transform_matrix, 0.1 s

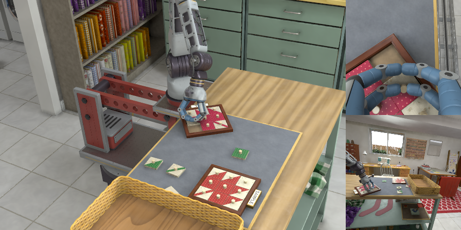R 559 -356 34, 3 -47 -88, -100 -8 1, 0, tips 18 -8 130, 18 5 130, -18 12 131, -18 -12 130. Base. Camera 1344 -1745 1154, -44 70 -56, 87 50 -6
matrix: 0.071 -0.997 0.032 0.559 -0.880 -0.077 -0.469 -0.356 0.470 0.005 -0.883 0.034; gripper: 0.000; thumb: 0.018 -0.008 0.130; index: 0.018 0.005 0.130; middle: -0.018 0.012 0.131; ring: -0.018 -0.012 0.130
base: 0.000 0.000 0.000

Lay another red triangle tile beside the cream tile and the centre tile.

matrix: 0.071 -0.997 0.032 0.559 -0.880 -0.078 -0.469 -0.356 0.470 0.005 -0.883 0.032; thumb: 0.018 -0.007 0.130; index: 0.018 0.002 0.129; middle: -0.018 0.008 0.129; ring: -0.018 -0.009 0.129
